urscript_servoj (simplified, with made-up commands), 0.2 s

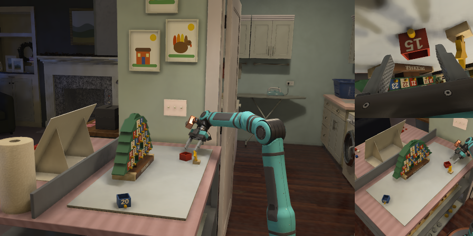R joints 43 9 89 42 98 -111, 625 -328 70, 28 65 -71, -92 39 0, 65. Base. Camera 71 1576 638, 31 -93 -19, -95 -32 2
servoj([0.7553, 0.1578, 1.5607, 0.7316, 1.7067, -1.9313])
rq_move(105)
set_base([0.000, 0.000, 0.0000])

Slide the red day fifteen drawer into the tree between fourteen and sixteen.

servoj([0.7335, 0.1514, 1.5986, 0.7344, 1.6685, -1.9362])
